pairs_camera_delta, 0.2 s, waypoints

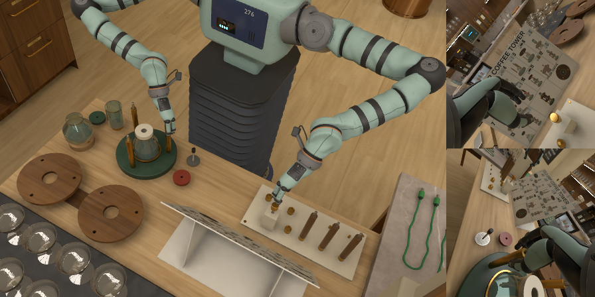R -177 -66 1256, -9 60 79, 35 76 -54, 20, tips 12 23 105, 18 56 105, 3 56 106. L 160 120 1043, -8 61 79, 69 -54 49, 30, tips 10 -18 104, 17 -61 106, 3 -61 105. Base. Camera 1115, 8 -61 -79

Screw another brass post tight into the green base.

R: position x=-1 y=+0 z=-1 rotation rx=+1.8 ry=-13.7 rz=-19.0 grip=+4 thumb thumb_x=+0 thumb_y=-2 thumb_z=-1 index index_x=+0 index_y=+1 index_z=+0 middle middle_x=+0 middle_y=+1 middle_z=-1 | L: position x=+0 y=+0 z=+0 rotation rx=+0.0 ry=+0.0 rz=+0.0 grip=+1 thumb thumb_x=+0 thumb_y=+0 thumb_z=+0 middle middle_x=+1 middle_y=+0 middle_z=+1 | base forward=+0 left=+0 turn_left=+0.0
